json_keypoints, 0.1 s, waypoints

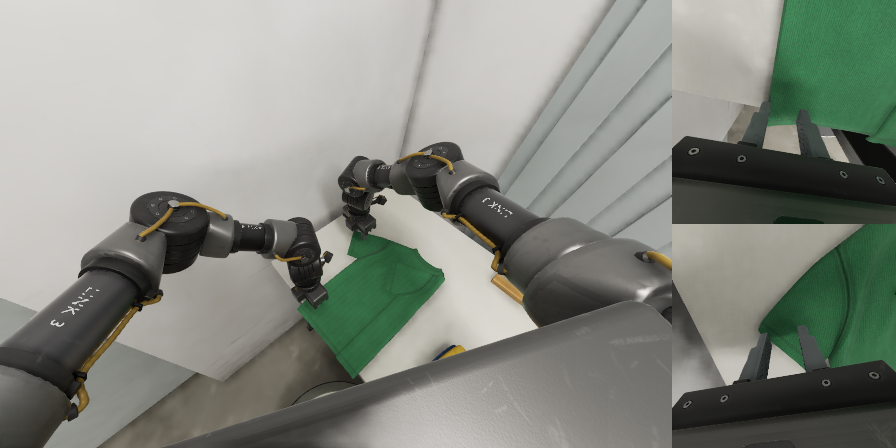R 617 -236 42, 5 -11 -99, -90 -43 0, 34. L 423 -24 41, 0 0 -100, -90 -43 0, 34. Base. Head -15 52. Camera 123 -20 778, 59 -16 -79, -26 -97 0
{"right": {"points": [610.0, -222.8, 160.6, 641.1, -224.6, 41.6, 592.0, -248.0, 41.5]}, "left": {"points": [423.3, -24.1, 161.3, 398.6, -35.6, 41.3, 447.6, -12.2, 41.3]}, "base": [0.0, 0.0, 0.000], "head": [-0.259, 0.909]}

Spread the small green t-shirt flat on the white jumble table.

{"right": {"points": [611.2, -222.3, 146.0, 642.2, -223.7, 27.0, 593.1, -247.0, 26.8]}, "left": {"points": [423.3, -24.3, 145.6, 400.2, -35.1, 25.6, 446.3, -12.9, 25.7]}, "head": [-0.255, 0.912]}
